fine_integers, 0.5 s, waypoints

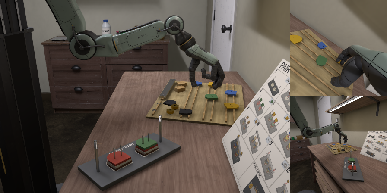R 659 166 100, 0 0 -100, 99 11 0, 61, tips 19 16 149, 31 96 150, 8 97 150, -13 48 80. Base. Camera 737 -925 452, -27 90 -35, 96 28 -2
65944,16647,9955,20938,23394,-66,6114,1932,1603,14885,3115,9570,14988,844,9685,15018,-1326,4840,7990,0,0,0

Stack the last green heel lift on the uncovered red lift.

68285,23494,6858,19639,24532,39,6159,1947,1653,14882,3113,9588,14990,839,9716,15012,-1324,4840,8000,-1,0,2
